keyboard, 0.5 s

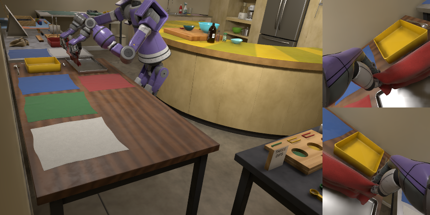R -631 423 1816, 0 100 0, -86 0 -51, 0, tips 14 36 125, 24 49 125, 5 50 126, -10 43 55. L -515 422 1631, 0 100 0, 86 0 51, 0, tips 14 -35 125, 24 -47 124, 6 -48 125, -10 -43 56. Base. Camera 1409, 3 41 91, 100 -8 0

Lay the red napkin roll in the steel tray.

R> a7 f25 s4 L> a7 f24 s4
